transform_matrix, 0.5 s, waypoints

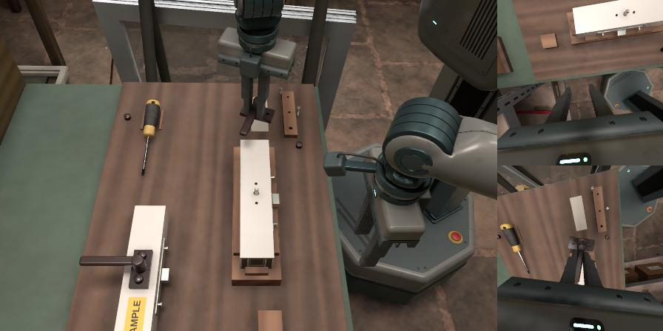R 582 -72 147, -1 0 -100, -67 75 0, 15. L 580 277 164, 0 0 -100, -47 -88 0, 44. Base. Camera 905 453 790, -30 -51 -80, -87 49 2
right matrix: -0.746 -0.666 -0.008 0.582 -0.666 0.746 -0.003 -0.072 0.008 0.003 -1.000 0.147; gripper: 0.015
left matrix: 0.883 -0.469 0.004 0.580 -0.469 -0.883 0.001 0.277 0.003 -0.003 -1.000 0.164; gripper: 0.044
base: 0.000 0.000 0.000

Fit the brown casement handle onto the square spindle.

right matrix: -0.994 0.113 -0.001 0.651 0.113 0.994 0.003 0.023 0.001 0.003 -1.000 0.192; gripper: 0.000
